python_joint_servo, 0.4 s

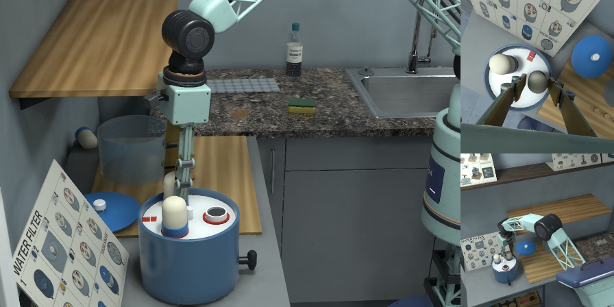R joints -26 45 78 -2 51 7, 885 408 210, 10 3 -99, 34 -94 1, 63. Torso joints 216. Camera 837 1749 946, -5 -89 -45, -100 5 0
arm.servo_j([-0.452, 0.786, 1.353, -0.027, 0.897, 0.120])
arm.gripper.move(0.063)
torso.move(0.216)

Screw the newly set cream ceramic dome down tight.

arm.servo_j([-0.428, 0.793, 1.336, 0.055, 0.922, -0.530])
arm.gripper.move(0.040)
